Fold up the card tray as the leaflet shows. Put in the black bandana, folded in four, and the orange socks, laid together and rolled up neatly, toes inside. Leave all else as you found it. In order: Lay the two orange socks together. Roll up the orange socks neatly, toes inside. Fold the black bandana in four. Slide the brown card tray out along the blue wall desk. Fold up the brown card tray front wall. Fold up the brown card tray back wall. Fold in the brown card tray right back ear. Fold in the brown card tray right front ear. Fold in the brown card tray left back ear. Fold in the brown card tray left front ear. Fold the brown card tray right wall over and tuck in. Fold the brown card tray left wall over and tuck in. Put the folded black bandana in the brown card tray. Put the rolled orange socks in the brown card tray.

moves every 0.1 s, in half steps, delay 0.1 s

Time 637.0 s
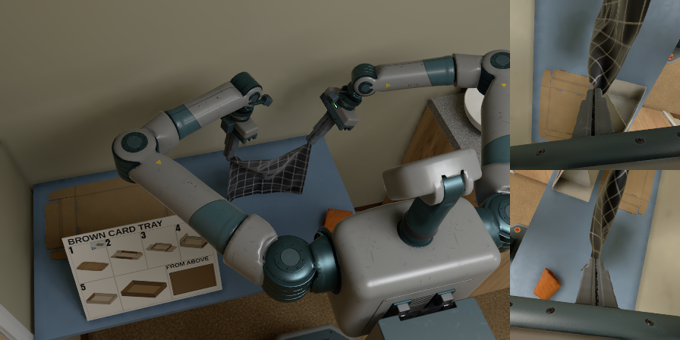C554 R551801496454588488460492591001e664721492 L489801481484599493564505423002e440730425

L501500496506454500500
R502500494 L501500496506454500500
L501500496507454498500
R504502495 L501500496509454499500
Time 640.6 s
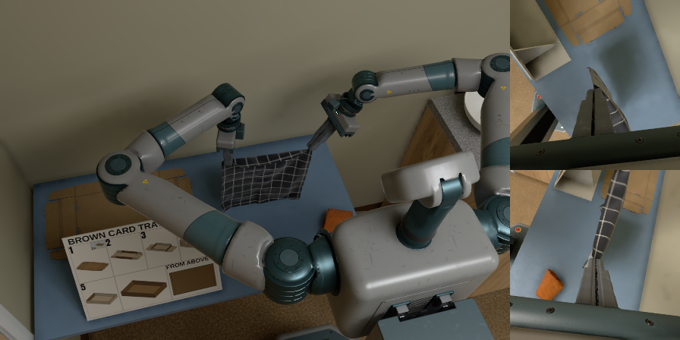C554 R552805493454588488460492591001e665724491 L489805477500600499510501600002e433736414

hold
hold
hold
hold
hold
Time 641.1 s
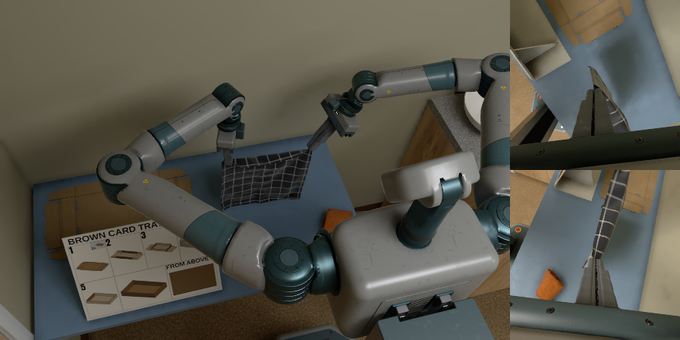C554 R552805493454588488460492591001e665724491 L489805477500600499509501600002e433736414

R504504493 L502504492
R506512487500502500500 L504512487
R509522480 L507522479499500502500
R509528473498504499500 L511528474e499508497
R510534470 L512532468
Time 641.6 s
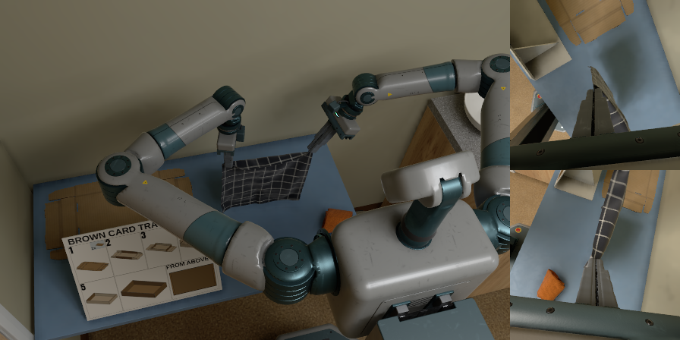C554 R553807491455588488461492592001e666725491 L490807475500600499509501600002e432737414

R514538465498504499500 L514536465499500502500
R515540461498504499500 L515538461499500504500
R514538458496504499500e502516501 L515536461
R514536458496504499500 L516536459497500503500
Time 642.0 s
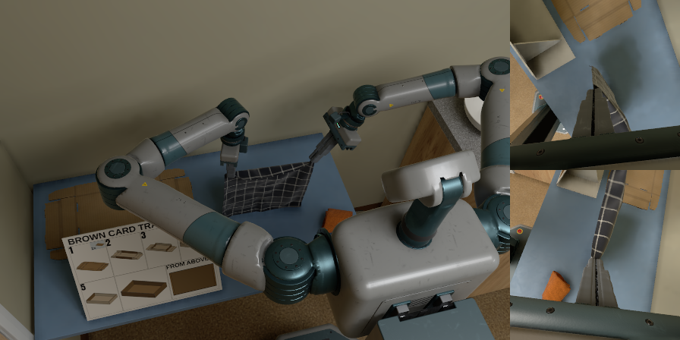C554 R555814486455588488463494593001e667728491 L492814470498600499510502600002e432740412

R514536458496504499500 L514536458497500503500
R514534458 L514536458497500503500
R516536457496502499500 L514534456497500503500
R514534456496504499500 L514532456497500503500
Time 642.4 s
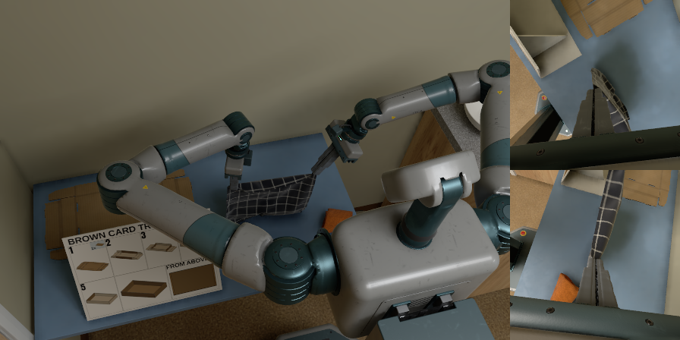C554 R557820480455588487465496594001e667730491 L494820464496600497510503599002e432743412

R515532454496504499500 L515532454497500503500
R515532454496504499500 L515532454497500503500
R516532452496504499500e503526499 L515530454497500503500
R513530454496504501500e501526498 L513530454497500503500
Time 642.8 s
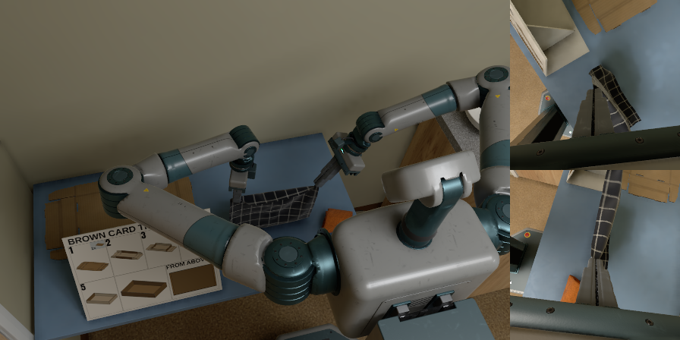C554 R559826472455588486467498594001e668734491 L497826456495600495510505599002e432746411

R514530452496504501500 L514530452497500503500
R514528452494502498500 L512528449495500503500
R514528450494502498500 L514526450496500501500
R514528450494502498500 L514526450496500499500e500514494
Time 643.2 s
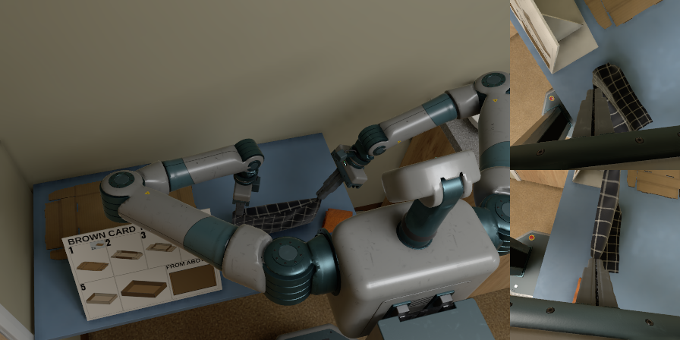C554 R561831465455588485469501595001e669739491 L499831448493600493510507599002e432750410

R515528448494502498500 L514526450494502498500
R514526450494502498500 L512526449
R512524449494502498500 L514524450494502498500
R512524449494504498500e499532496 L513524447
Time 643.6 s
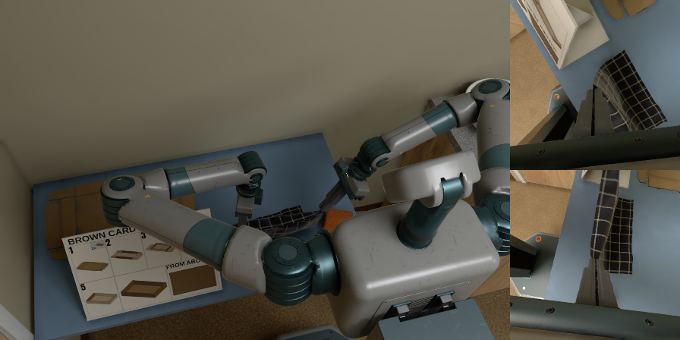C554 R564836456456588482471504595001e669745490 L501836440493599491511510599002e431753409

R513524447494504498500e499530496 L515522448494500498500
R516524446494502498500 L513522447
R516522446494502498500 L515522448494502498500
R514522446494502498500 L516522446
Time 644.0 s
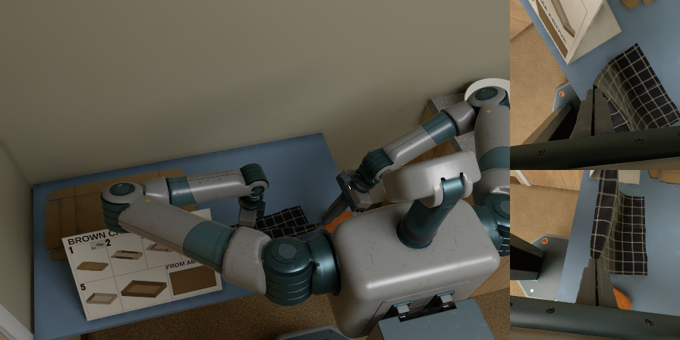C554 R566841448457588480473508596001e669751489 L503840431494599488511513599002e431756406

R513520447494502498500 L515520448494502498500
R512518451494502498500 L512518449
R513516454494502498500 L511516455496500499500
R511512461e500524494 L511512461
